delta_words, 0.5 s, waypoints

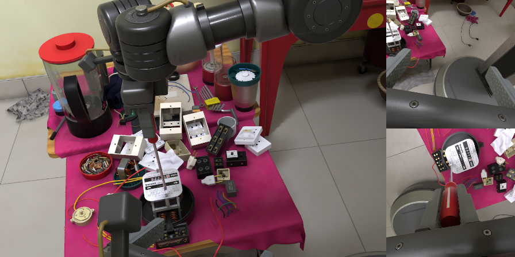R -124 508 593, 0 100 0, -2 0 100, 20. L -19 379 250, 39 49 78, 91 -5 -42, 110. Camera 808, -6 66 75, 100 9 0

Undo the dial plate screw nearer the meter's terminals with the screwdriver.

R left 1 down 5 away 1 cw 9 close 20 L right 0
